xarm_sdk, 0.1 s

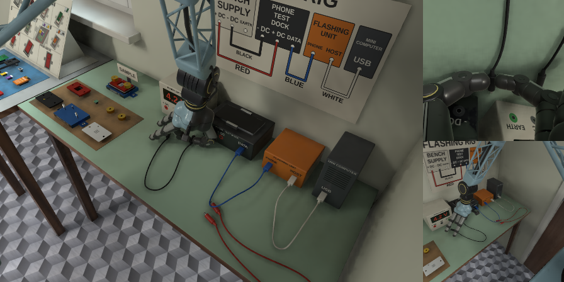R 698 69 8, 6 20 -98, -51 85 14, 5, tips 0 -17 157, 30 117 164, 0 11 160, -30 114 166. Camera 248 -457 676, 52 50 -69, 71 -70 3
arm.set_servo_cartesian([698.0, 68.8, 7.8, 172.0, 9.0, -150.0])
arm.set_gripper_position(29)
arm.move_thumb(0.0, -17.3, 157.2)
arm.move_index(30.3, 116.5, 164.1)
arm.move_middle(0.0, 11.1, 159.5)
arm.move_ring(-30.3, 114.4, 165.7)

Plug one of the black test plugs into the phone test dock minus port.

arm.set_servo_cartesian([697.6, 68.5, 22.0, 171.9, 9.0, -150.0])
arm.set_gripper_position(0)
arm.move_thumb(0.0, -15.2, 156.6)
arm.move_index(30.3, 111.8, 167.3)
arm.move_middle(0.0, 7.8, 158.1)
arm.move_ring(-30.3, 112.6, 167.1)
